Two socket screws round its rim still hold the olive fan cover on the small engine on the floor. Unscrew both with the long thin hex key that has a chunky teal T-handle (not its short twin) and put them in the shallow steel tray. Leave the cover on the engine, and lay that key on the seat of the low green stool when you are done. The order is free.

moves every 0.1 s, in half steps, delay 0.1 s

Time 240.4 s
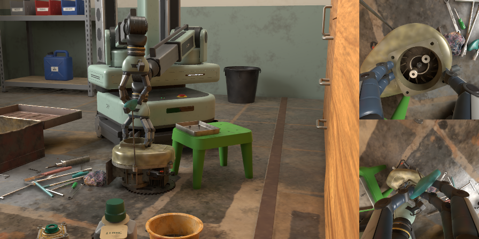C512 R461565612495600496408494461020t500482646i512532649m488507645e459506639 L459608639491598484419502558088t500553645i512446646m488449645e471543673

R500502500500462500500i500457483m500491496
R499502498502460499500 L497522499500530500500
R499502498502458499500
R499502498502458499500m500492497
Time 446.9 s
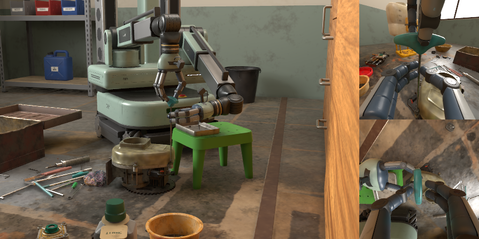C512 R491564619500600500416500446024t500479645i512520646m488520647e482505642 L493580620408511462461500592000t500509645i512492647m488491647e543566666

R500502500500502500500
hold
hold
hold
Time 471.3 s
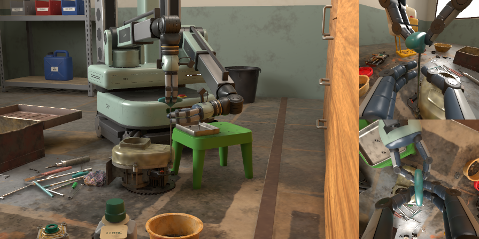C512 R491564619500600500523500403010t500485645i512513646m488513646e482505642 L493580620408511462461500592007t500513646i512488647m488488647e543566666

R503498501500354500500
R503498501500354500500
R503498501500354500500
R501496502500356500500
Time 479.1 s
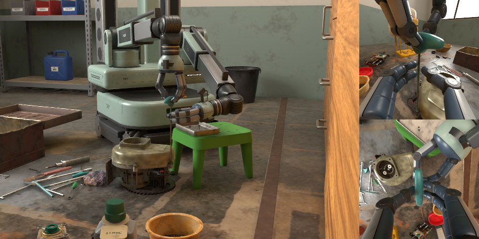C512 R491564618500600500598500479010t500486645i512514647m488513647e482505642 L493580620408511462461500592008t500513646i512488647m488488647e543565666

R503496503500372500500
R503498501500400500500
R501498502500436500500
R501498502500466500500
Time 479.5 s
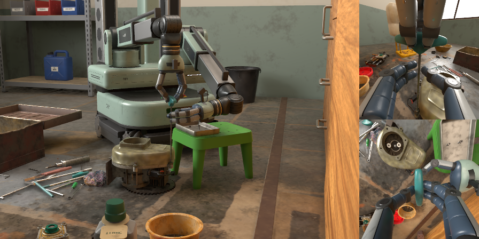C512 R492564619500600500591500541010t500486645i512514647m488513647e482505642 L493580620408511462461500592008t500513646i512488647m488488647e543565666

hold
hold
hold
hold
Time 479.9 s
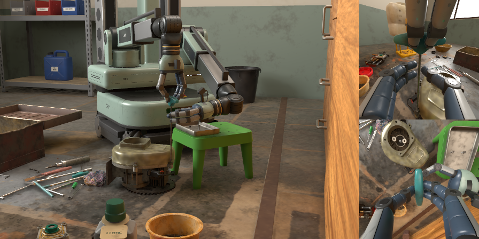C512 R492564619500600500584500554010t500486645i512514647m488513647e482505642 L493580620408511462461500592008t500513646i512488647m488488647e543565666

R497498499
R495498498
hold
hold
Ri500483492
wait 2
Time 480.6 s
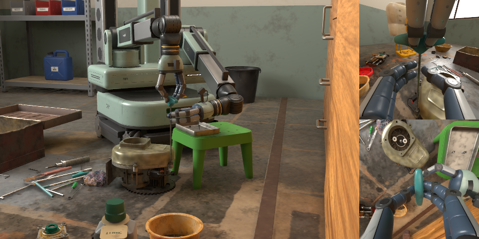C512 R491564619500600500584499554010t500486645i512514646m488513647e482505642 L493580620408511462461500592008t500513646i512488647m488488647e543565666

Lt500494500i500506500m500506500
hold
Lt500494499i500507499m500506499
Lt500497498i500503498m500502498
Lt500494496i500505497m500504497
hold
Lm500505499
Lt500494498i500505498m500505499
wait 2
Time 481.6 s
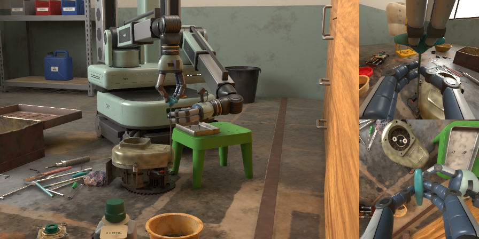C512 R491564619500600500584500554010t500486645i512514646m488513647e482505642 L493580620408511462461500592000t500509646i512492647m488492647e543565666

hold
R500496500498502501500t500511496i500491497m500491497
R500494500498504501500t500499500i500499500m500499500
R500488500t500498500i500502500m500502500
R500480500500508500500t500496500i500504500m500504500
R500470500500520500500t500495499i500507499m500507499
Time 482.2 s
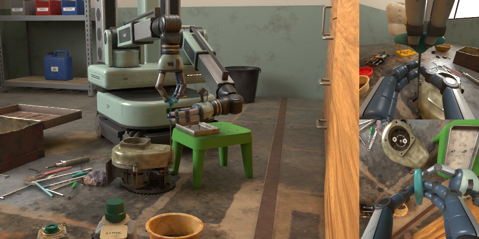C512 R491563619500600500586500552016t500483646i512516647m488516647e482504642 L493580620408511462461500592000t500509646i512492647m488492647e543565666

R500464500500538500500i500506500
R501468502500572500500i500503500
R501478502500606500500t500499500m500501500
R501488502500630500500
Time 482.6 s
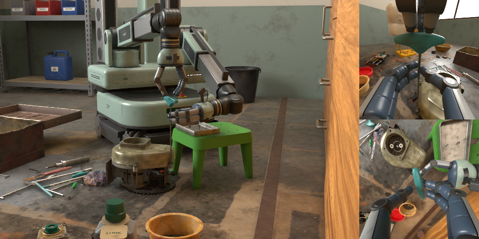C512 R491558619500600500598500520025t500479645i512521646m488521646e482500642 L493580620408511462461500592000t500509646i512492647m488492647e543565666

R500494500500640500500
R500496500500642500500
R498496501500644500500
R498498501500644500500
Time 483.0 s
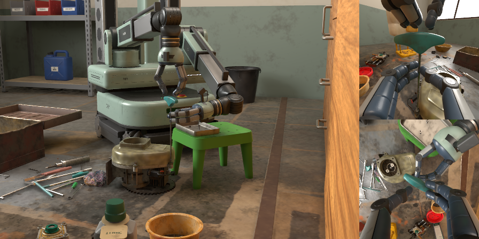C512 R491557619500600500583500444025t500478645i512521646m488521646e482500642 L493580620408511462461500592000t500509646i512492647m488492647e543565666

R498498501500644500500
R499498503500644500500
R501498502500644500500
R501498502500644500500
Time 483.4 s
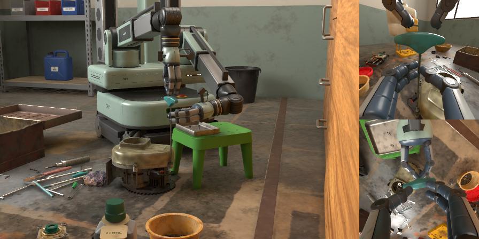C512 R491557619500600500516500401025t500478645i512521646m488521646e482500642 L493580620408511462461500592000t500509646i512492647m488492647e543565666

R500498500500644500500
R500500500500644500500
R498502501500638500500
R500514500500610500500
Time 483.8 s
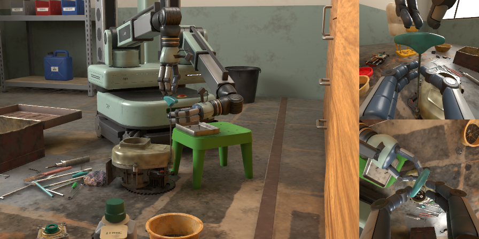C512 R491558619500600501439500420025t500478645i512521646m488521646e482500642 L493580620408511462461500592000t500509646i512492647m488492647e543565666

R500524500498578501500
R500532500498544501500
R501532502500522500500
R501522502
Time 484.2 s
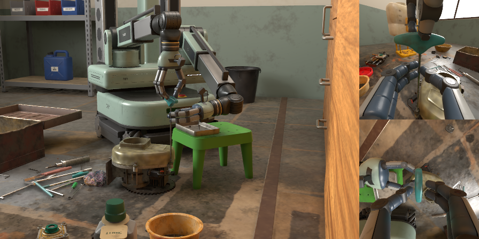C512 R491562619500600500416500446025t500478645i512521646m488521646e482504642 L493580620408511462461500592000t500509646i512492647m488492647e543565666

R500510500500504500500
hold
hold
hold
Rt500505500i500496500m500496500 Lt500497499i500503499m500503499
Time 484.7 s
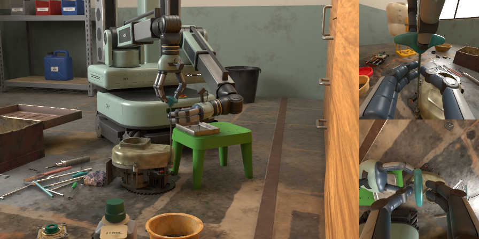C512 R491564619500600500415500448025t500478645i512521646m488521646e482505642 L493580620408511462461500592000t500509646i512492647m488492647e543565666

Lt500499500i500501500m500501500
Ri500496500m500496500 Lt500502500i500498500m500498500
Rt500505500i500496500m500496500 Lt500503500i500497500m500496500
Ri500496500m500496500
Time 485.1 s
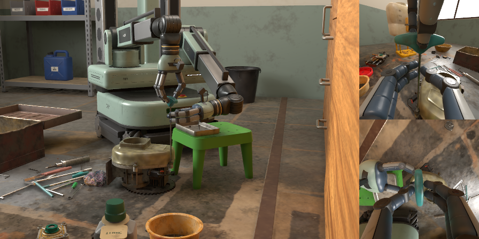C512 R491564619500600500415500447015t500484645i512516646m488516646e482505642 L493580620408511462461500592004t500511646i512490647m488490647e543565666

Rt500502500i500496500m500496500 Li500498500
Rt500504498i500497499m500497499 Lm500499500
Rt500512495i500492497m500492497 Lm500500499
Rt500519491i500487494m500487494 Li500500499
Rt500521490i500485494m500485494
R501498502500492500500i500484493m500484493
R501498502500476500500
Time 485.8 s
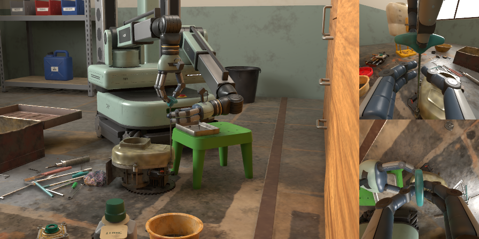C512 R491564619500600500415500447011t500486645i512514646m488514646e482505642 L493580620408511462461500592007t500513646i512488647m488488646e543565666

R500498500500446500500
R498498501500410500500
R498498501500380500500
R498498501500364500500
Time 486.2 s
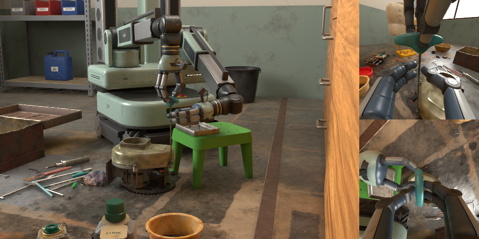C512 R491564619500600500431500428010t500486645i512514646m488514646e482505642 L493580620408511462461500592007t500513646i512488646m488488646e543565666

R500496500500358500500
R500496500500356500500
R500496500502354499500
R500498500502354499500
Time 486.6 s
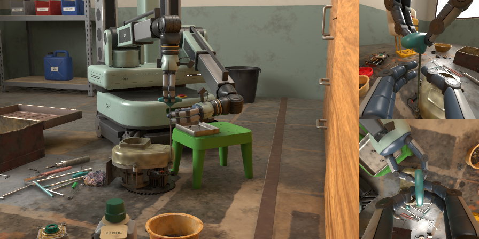C512 R491564619500600500512500401010t500486645i512514646m488514646e482505643 L493580620408511462461500592007t500513646i512488646m488488646e543565666

R499498498500354500500
R501498497500354500500
R502498499500354500500
R502498499500354500500
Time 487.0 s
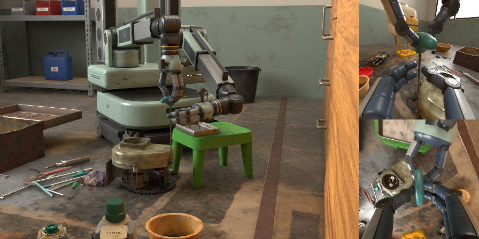C512 R491564619500600500581500441010t500486645i512514646m488514646e482505642 L493580620408511462461500592007t500513646i512488646m488488646e543565666

R503498501500356500500
R502498499500356500500
R502498499500372500500
R502498499500400500500
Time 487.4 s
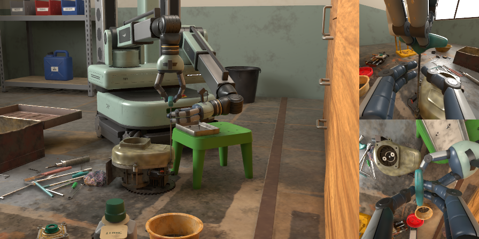C512 R491564619500600500600500509010t500486645i512514646m488514646e482505642 L493580620408511462461500592007t500513646i512488646m488488646e543565666

R500498500500434500500
hold
hold
hold
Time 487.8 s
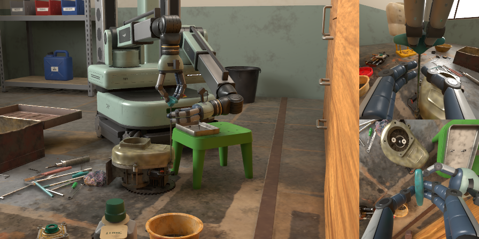C512 R491564619500600500585499552010t500486645i512514646m488514646e482505642 L493580620408511462461500592007t500513646i512488646m488488646e543565666

hold
hold
Lt500494499i500504500m500504500
hold
Lt500494499i500504500m500504500
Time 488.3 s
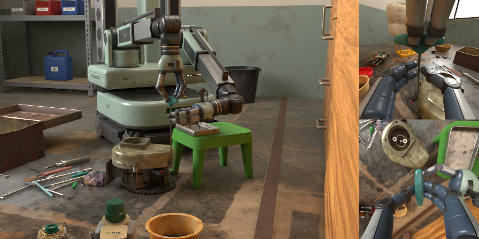C512 R491564619500600501584499554010t500486645i512514646m488514646e482505642 L493580620408511462461500592002t500509646i512490647m488490646e543565666

Lt500499500i500501500m500501500
Lt500496498i500503499m500502499
Lt500494497i500504498m500504498
hold
Li500505498
Lm500504499
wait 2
R501496502t500510496i500492497m500492497
R501494502498504501500t500501500i500499500m500499500
R501488502t500498500i500502500m500502500
R500480500500508500500t500496500i500504500m500504500
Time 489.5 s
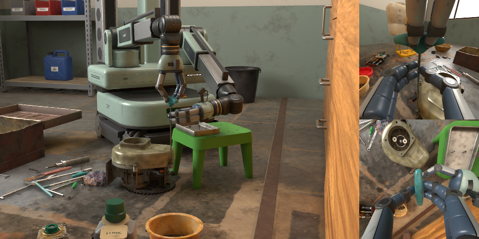C512 R491564619500600500585500553013t500485646i512515646m488515646e482505642 L493580620408511462461500592000t500508645i512491647m488491647e543565666

R500470500500520500500t500496500i500504500m500504500 L500500500
R500464500500538500500t500497500m500503500
R500468500500572500500t500498500m500502500
R500478500500604500500t500498500i500501500
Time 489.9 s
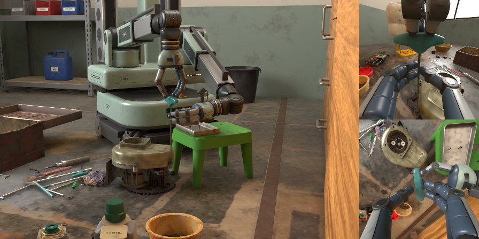C512 R491559619500600500594500535021t500480646i512519646m488519646e482501642 L493580620408511462461500592000t500508645i512491647m488491647e543565666

R500488500500628500500i500501500m500501500
R500492500500638500500i500501500m500501500
R499496503500642500500
R499498503500644500500
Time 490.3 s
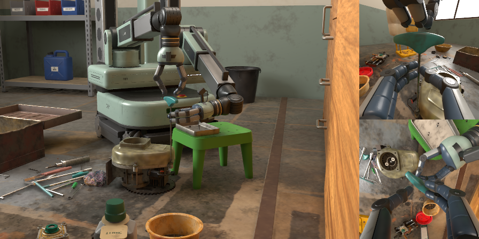C512 R491557619500600500593500463024t500479646i512520646m488520646e482500642 L493580620408511462461500592000t500508645i512491647m488491647e543566666

R499498503500644500500
R500498500500644500500
R500498500500644500500
R500498500500644500500
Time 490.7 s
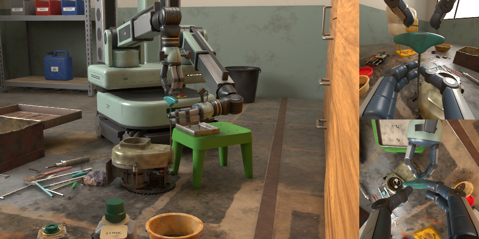C512 R491557619500600500536500407024t500479646i512520646m488520646e482500642 L493580620408511462461500592000t500508645i512491647m488491647e543566666

R500498500500644500500
R500498500500644500500
R500500500500644500500
R498502501500638500500
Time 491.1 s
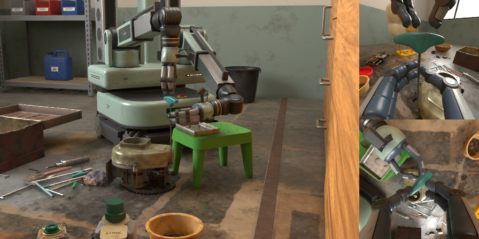C512 R491557619500600500466500406024t500479646i512520646m488520646e482500642 L493580620408511462461500592000t500508645i512491647m488491647e543566666

R498514501500610500500
R500526500500576500500
R501532502500542500500
R501532502500522500500
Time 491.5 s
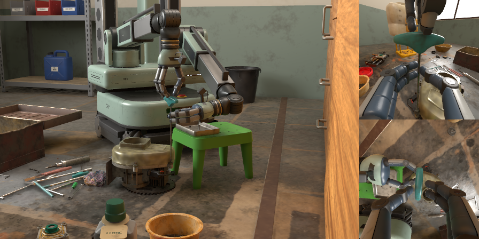C512 R491560619500600500419500441024t500479646i512520646m488520646e482501642 L493580620408511462461500592000t500508645i512491647m488491647e543566666

R501522502
hold
hold
hold
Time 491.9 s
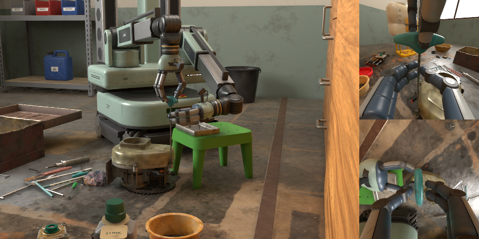C512 R491564619500600500416500446024t500479646i512520646m488520646e482505642 L493580620408511462461500592000t500508645i512491647m488491647e543566666

hold
Rt500505500i500495500m500495500 Lt500497499i500502499m500502499
Lt500501500i500501500m500501500
Rt500505500 Lt500502500i500498500m500498500
Rt500505500i500495500m500495500 Lt500502500i500497500m500497500
Rt500505500i500495500m500495500
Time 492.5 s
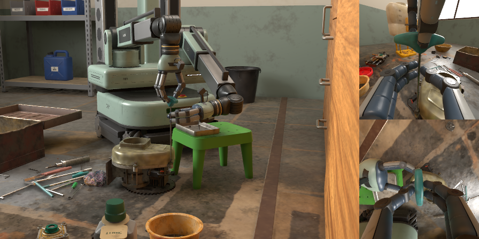C512 R491564619500600500416500446013t500484646i512515647m488515647e482505642 L493581620408511462461500592005t500511646i512489647m488489647e543566666

Rt500501500i500499500m500499500 Li500499500m500499500
Rt500509496i500494498m500495498 Lt500501500
Rt500517492i500488495m500489495
Rt500522489i500484493m500484493 Lt500501500
Ri500484493 Lt500501500
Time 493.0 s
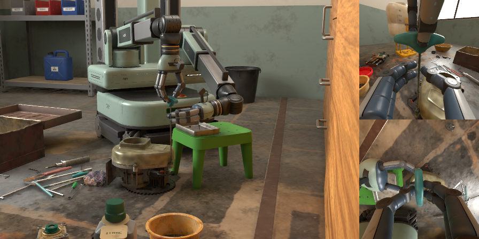C512 R491564619500600500416500446011t500486645i512514647m488514646e482505642 L493581620408511462461500592007t500512646i512488647m488488647e543566666

R500498500500492500500i500483493m500484493
R500498500500478500500 L500496500
R500498500500448500500
R498498501500410500500
R498498501500380500500
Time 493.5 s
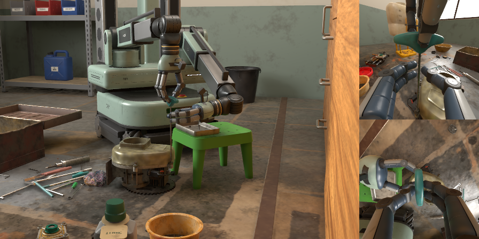C512 R491564619500600500422500437010t500486645i512514646m488514646e482505642 L493580620408511462461500592007t500512646i512488647m488488647e543565666

R498498501500364500500
R497496499500358500500
R499496498500356500500
R499496498500356500500
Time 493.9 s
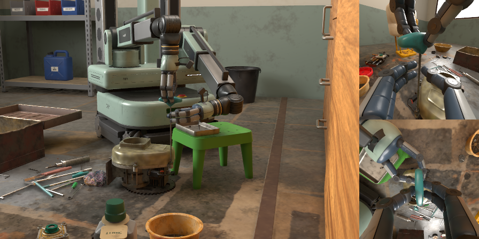C512 R491564619500600500493500400010t500486645i512514646m488514646e482505642 L493580620408511462461500592007t500512646i512488647m488488647e543565666

R500498500500356500500
R502498499500356500500
R502498499500354500500
R502498499500354500500
